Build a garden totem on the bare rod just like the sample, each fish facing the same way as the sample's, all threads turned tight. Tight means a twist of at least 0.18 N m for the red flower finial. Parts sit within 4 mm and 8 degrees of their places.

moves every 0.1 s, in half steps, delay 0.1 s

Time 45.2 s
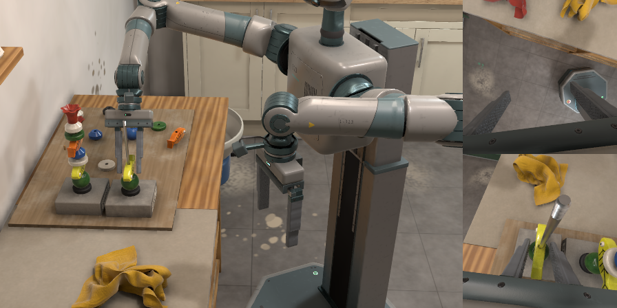C532 R433758639500585447400500500042e443680758 L529722531500600500461500592128e615655529

R501436578500502500500e527478574
R493448605500506500500e535490598
R480458618500514500500
R464472618500524500500
R450492613500534500500
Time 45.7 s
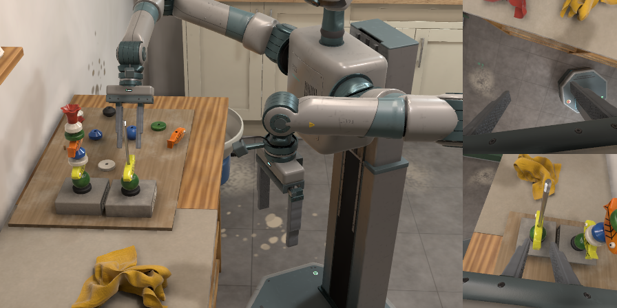C532 R430747659496584446400500507042e450677777 L530722531500600500461500592128e615655529

R444520607502536500530e535520576
R444550596502536500500e531524565
R448572589502532500500
R451584586500532500500
R453588584500532500500
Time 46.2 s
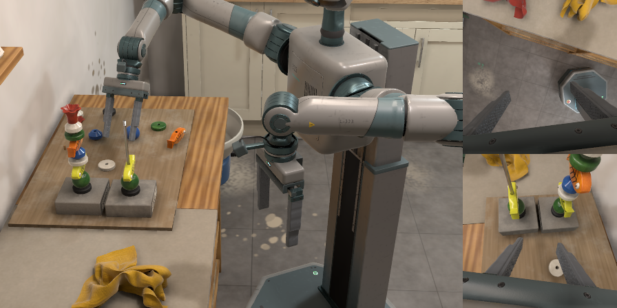C532 R419755677485585449404500529072e456681789 L529722531500600500461500592128e615655529

R453588586500532500500
R458580579500528502500
R464568569500524502500e514528523
R475548548500518502500
R486526528
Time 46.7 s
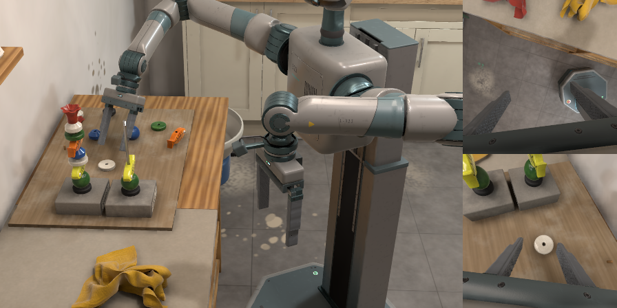C532 R409773694474585453413500549072e461691799 L529722532500600500461500592128e615655529

hold
hold
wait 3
R502498500
R501498498
hold
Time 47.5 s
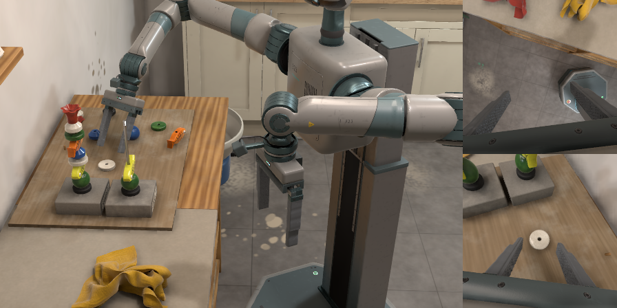C532 R409775695473585454414500551072e462691799 L529722531500600500461500592128e615655529

hold
hold
hold
R493520489
R486540479
R482556469
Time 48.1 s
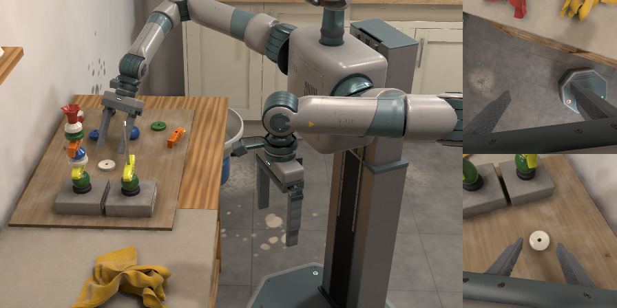C532 R408776694473585454414500551072e461691799 L530722531500600500461500592128e615655529

R484556469
R488542476
R494528485
R497514495
hold
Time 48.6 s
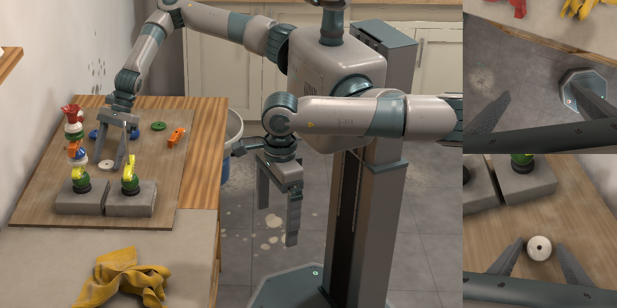C532 R405786688473585454414500551072e455696791 L529722531500600500461500592128e615655529

R500500500
hold
R502498500500500500460
R502498501500500500460
R502498501500500500460
R502498501500500500490
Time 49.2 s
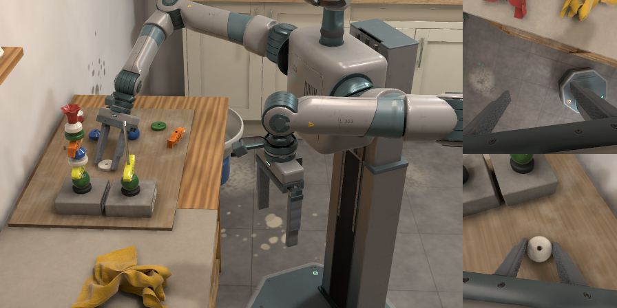C532 R405786688473585454414500551053e455696791 L529722531500600500461500592128e615655529

R502498501500500500490
R502498501500500500490
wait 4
R502464500
R503430497e505470503
R509394485e507452504
R517382475e502446493
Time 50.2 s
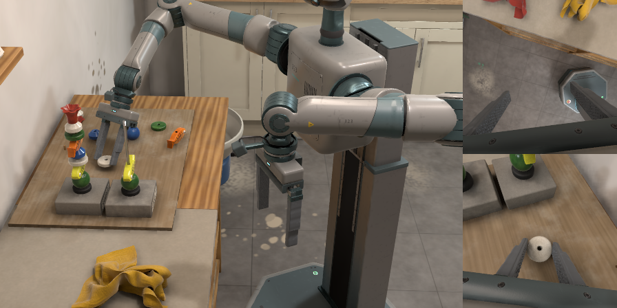C532 R405778688473585454414500551052e456692792 L529722531500600500461500592128e615655529

R525380459e498444484
R530382447e494442475
R534386440e489442464
R535388436e488442460
R537388435e489438455
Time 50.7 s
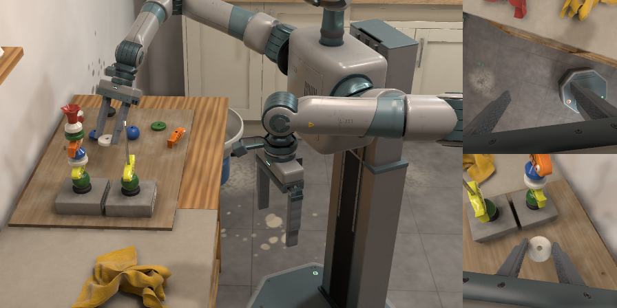C532 R411754677473585454414500551052e455680787 L529722531500600500461500592128e615655529

R537390435e490438453
R537388435e492436451
R538388437e495434448
R538388437
R538388437
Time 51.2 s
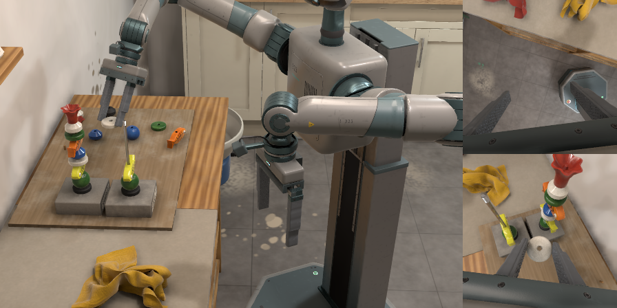C532 R418731663473585455414500551052e454666777 L529722531500600500461500592128e615655529

R537388435
R537392433e503436437
R543410423e502436425
R549432416e500442418
R548472418e494462419
